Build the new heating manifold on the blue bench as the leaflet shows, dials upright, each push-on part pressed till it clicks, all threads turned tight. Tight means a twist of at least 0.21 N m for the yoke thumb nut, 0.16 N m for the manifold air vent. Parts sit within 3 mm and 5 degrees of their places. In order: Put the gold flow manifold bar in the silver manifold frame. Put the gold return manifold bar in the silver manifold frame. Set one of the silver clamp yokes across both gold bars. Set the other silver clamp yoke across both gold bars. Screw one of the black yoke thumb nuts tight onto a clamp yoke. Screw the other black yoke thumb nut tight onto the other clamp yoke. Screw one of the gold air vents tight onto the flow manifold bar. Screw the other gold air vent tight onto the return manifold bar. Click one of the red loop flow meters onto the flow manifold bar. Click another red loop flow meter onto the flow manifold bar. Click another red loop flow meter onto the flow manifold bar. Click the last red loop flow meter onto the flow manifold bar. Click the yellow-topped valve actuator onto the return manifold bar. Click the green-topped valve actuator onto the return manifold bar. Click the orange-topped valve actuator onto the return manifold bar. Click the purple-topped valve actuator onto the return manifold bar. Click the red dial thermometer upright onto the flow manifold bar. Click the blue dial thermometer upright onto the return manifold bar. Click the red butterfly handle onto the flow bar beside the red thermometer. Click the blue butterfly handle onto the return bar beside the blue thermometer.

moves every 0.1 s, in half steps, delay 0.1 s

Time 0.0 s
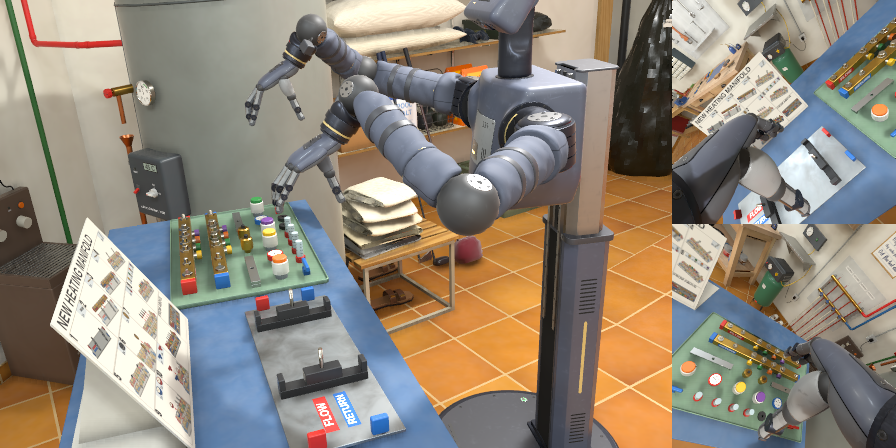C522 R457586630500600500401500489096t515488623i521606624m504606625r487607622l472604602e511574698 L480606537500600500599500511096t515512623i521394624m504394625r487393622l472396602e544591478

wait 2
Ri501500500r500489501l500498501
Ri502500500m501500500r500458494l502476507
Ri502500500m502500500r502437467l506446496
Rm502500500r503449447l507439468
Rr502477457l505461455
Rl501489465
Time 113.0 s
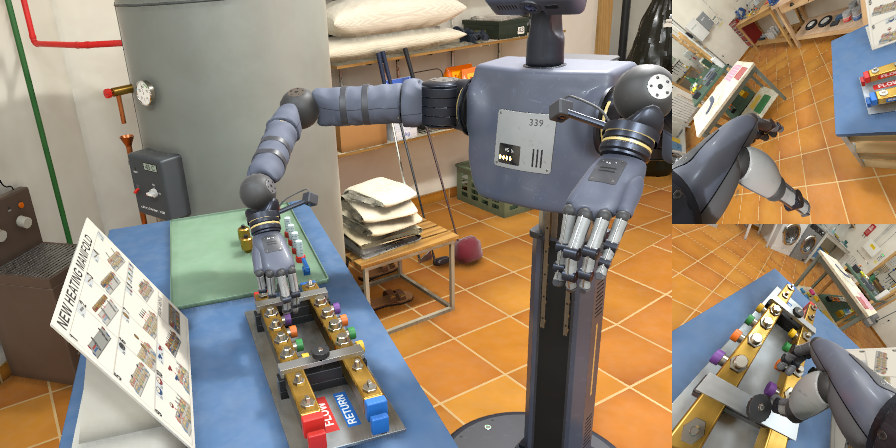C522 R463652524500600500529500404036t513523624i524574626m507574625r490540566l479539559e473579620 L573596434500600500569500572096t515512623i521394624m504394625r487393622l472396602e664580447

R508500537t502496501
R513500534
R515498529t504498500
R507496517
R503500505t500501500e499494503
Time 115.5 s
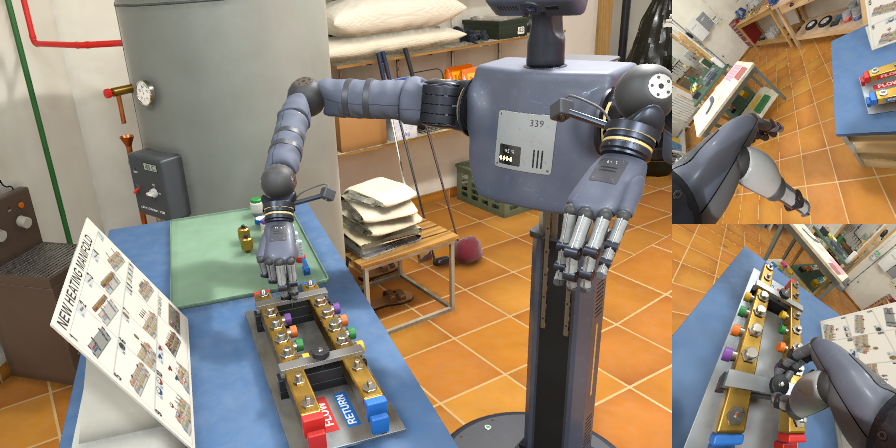C522 R466652533500600500487500401021t513528624i524563626m507564625r491540559l479540553e477575632 L573596433500600500569500572096t515512623i521394624m504394625r487393622l472396602e665580447

R500500500500560500500t507525492i497485495m499488495
R500500500502568499500t507528490i497483494m499486494l500501499
R500498500500578500500t508529490r499501499l500501499
R498500501500586500500i496483494
R500498500500596500500r499501499e478508432
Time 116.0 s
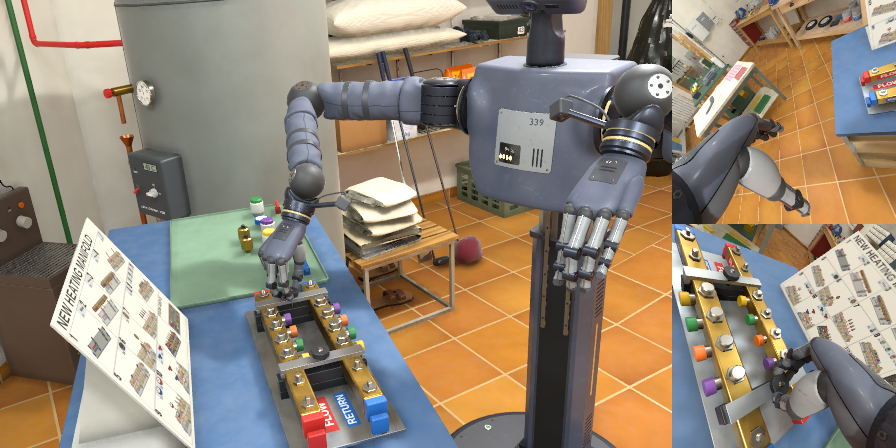C522 R465652533500600500436500423020t512529624i526562626m506564625r490541557l478541552e476577629 L573596434500600500569500572096t515512623i521394624m504394625r487393622l472396602e665580447

R500498500500602500500t511529489i496483493r500502499
R500500500501604502500e482502399
R500498500502606499500t515528490m499486494
R500498500502606499500t518528489
R502498499502590499500t521529489m499485493
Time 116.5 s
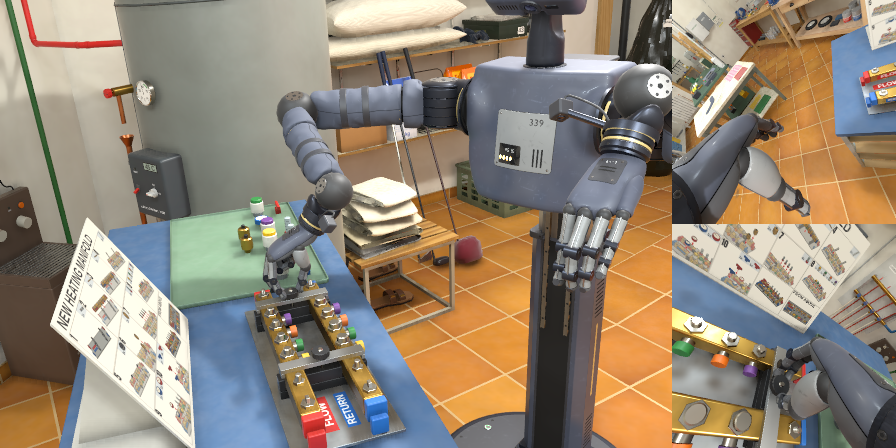C522 R465652533500600499400500504018t506530623i526560625m506564625r490543556l478542551e471579608 L573596433500600500569500572096t515512623i521394624m504394625r487393622l472396602e664580447

R503496498502550499500
R501496497502518499500t524528489i494483493m500488494
R501498497
hold
Rt515517495i496489496m500493497
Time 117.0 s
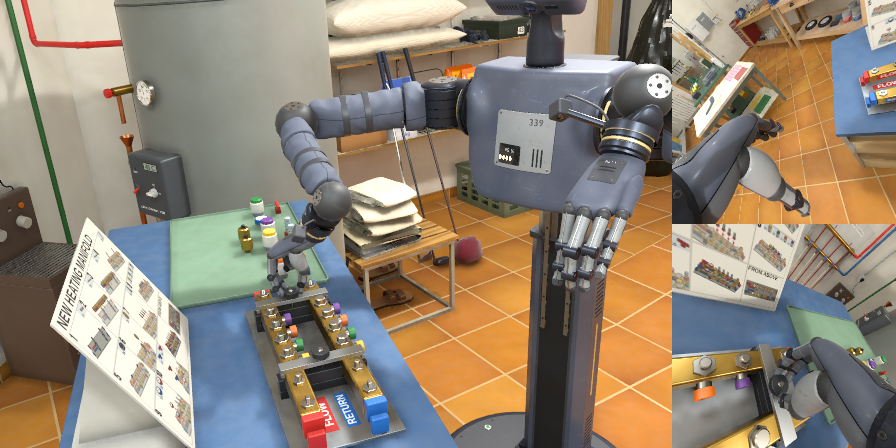C522 R465652534499600500410499543016t504531623i526561625m505561624r490543556l478542551e472582598 L573596434500600500570500572096t515512623i521394624m504394625r487393622l472396602e664580447

R501498497499500498500t503503500i500498500m500499500
R501498497499498498500t500499500i501501500m500501500
Rt501497500i500502500m500502500
R501498497502484499500t501496500i500503500m500503500e499486505
R501498497502442499500t503494501i499507500m500506500r500499501l500499501
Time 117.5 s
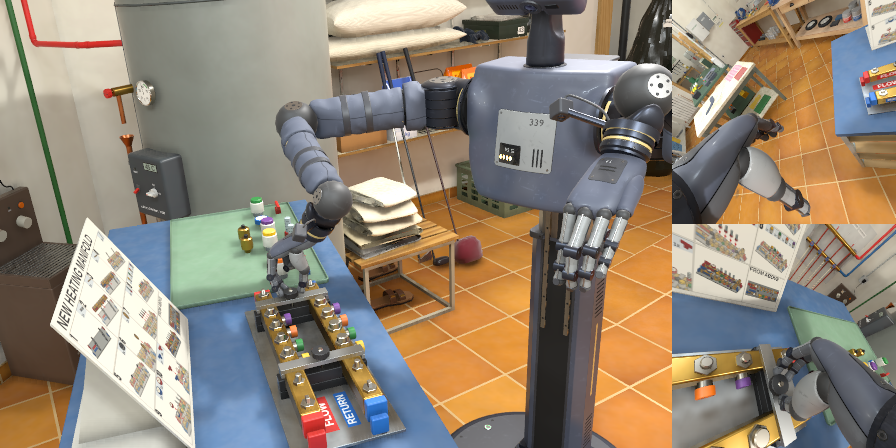C522 R465652534500600500409500541021t503529623i527564626m505564625r490543556l478542551e471582599 L573596434500600500569500572096t515512623i521394624m504394625r487393622l472396602e664580447

R500500500499406498500t508491501i498510499m501510499r500499502l501498503
R501500502499394498500t509494501i498507499m501509499r500498506l501498505e507486598
R500500504500392500500t507497501i498503500m501503500r500499504
R501500502500390500500t504500501
R501500502498408501500r500498503l500500502e520492577 Le500498500
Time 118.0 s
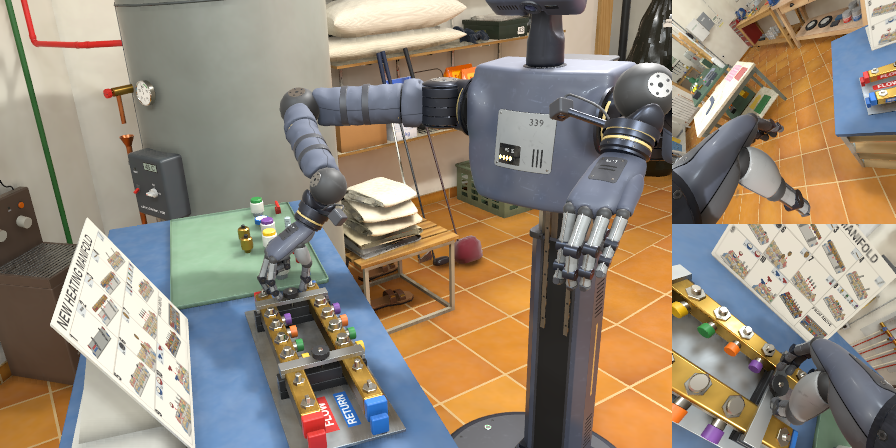C522 R465652534500600501410501456038t513520624i524573625m506574625r490541561l479539556e473578617 L573596434500600500569500572096t515512623i521394624m504394625r487393622l472396602e664580447

R500498500498450501500t502501500r500498503
R500500500497484499500r500499503l500500502
Rl500500502
Rr500501501
R498500501500490500500t500505500i500495500m500496500r500501502
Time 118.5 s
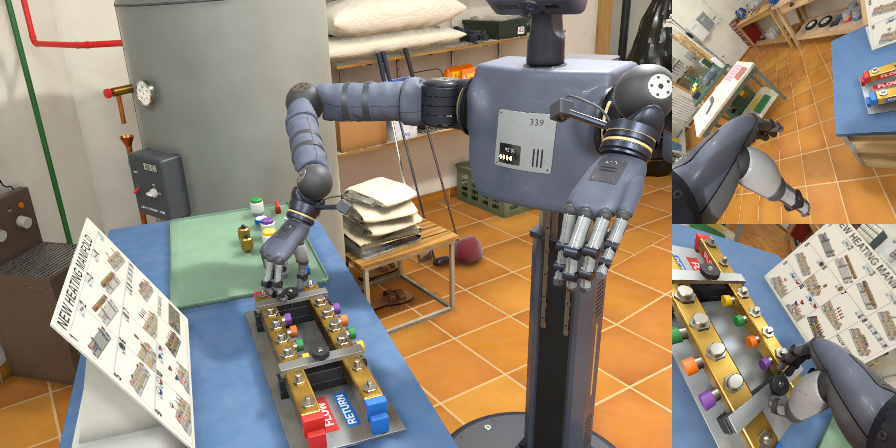C522 R465651533500600500429500429037t515521624i524572625m506573625r490539564l478539559e475577628 L573596434500600500569500572096t515512623i521394624m504394625r487393622l472396602e665580447

R500500500502460499500
R500500500502434499500t500505500i500495500m500496500e509484520
R498500501500446500500t500501500i500495500m500496500
R497498499498476501500t500499500i500495500m500496500
Ri500494500m500496501
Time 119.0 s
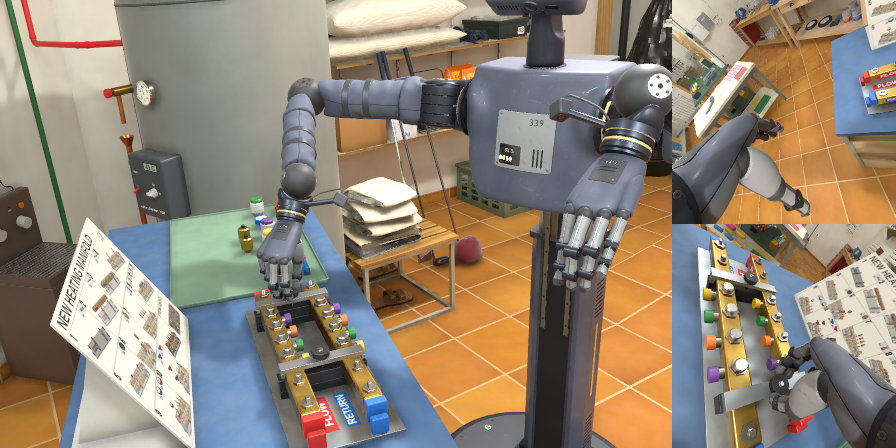C522 R465652534500600500460500408026t515525625i524566626m506567625r490540566l478539559e477575631 L573596434500600500569500572096t515512623i521394624m504394625r487393622l472396602e664580447

Ri499500500m500496501
R501500502500500500500m500495500
Rt500503499i499497499m500499499
R502502503502520499500t501513497i499491498m500495497r500500498l501500499
R501502502502552499500t502521494i499487496m499490495r500500497l501500497
R500500500500576500500t502524493i498485496m499487495
